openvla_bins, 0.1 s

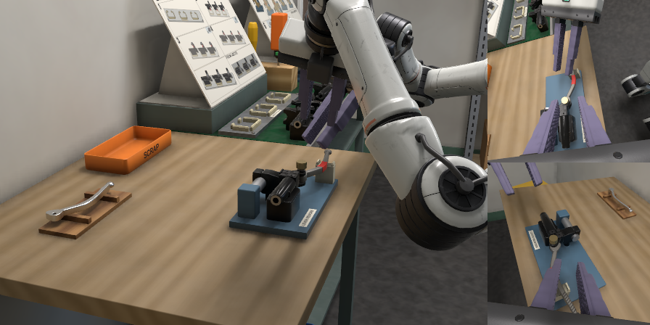R 133 -45 1132, -58 79 -21, -63 -27 72, 26. L 119 -79 984, 2 55 84, 94 27 -20, 32. Base. Camera 455, 0 -94 -35

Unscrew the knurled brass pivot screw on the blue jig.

128 128 128 128 128 128 52 126 131 134 115 132 133 64 128 128 128
